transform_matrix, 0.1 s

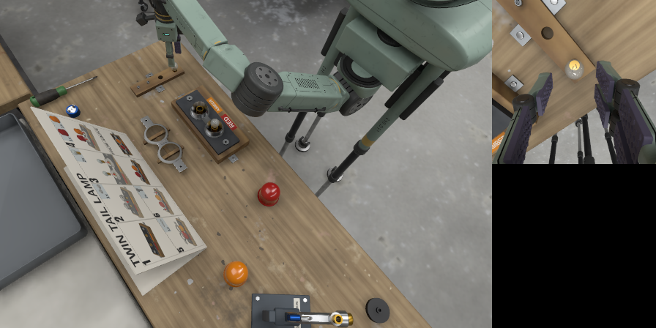R 517 -468 945, 0 0 -100, -72 -69 0, 46. Camera 917 151 1714, -37 -23 -90, -71 69 11
matrix: 0.694 -0.720 -0.001 0.517 -0.720 -0.694 0.001 -0.468 -0.002 0.000 -1.000 0.945; gripper: 0.046

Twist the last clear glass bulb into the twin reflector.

matrix: 0.694 -0.720 -0.001 0.517 -0.720 -0.694 0.000 -0.468 -0.001 0.001 -1.000 0.941; gripper: 0.038
